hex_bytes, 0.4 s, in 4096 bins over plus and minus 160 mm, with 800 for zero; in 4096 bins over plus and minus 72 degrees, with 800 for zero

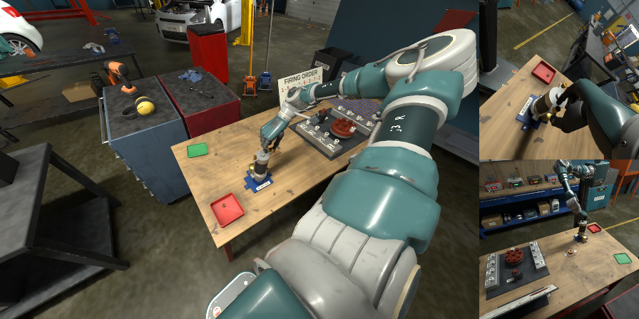R 129 491 465, 0 100 0, -86 0 -51, 14, tips 15 27 124, 15 67 125, 6 43 74, -10 40 66, -21 39 59. Base. Head -38 50. Camera 1551, 0 77 64, 100 0 0

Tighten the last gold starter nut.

8108097FF7F88042E4DC1800800800800800800800800800800800800800800800800800800800800
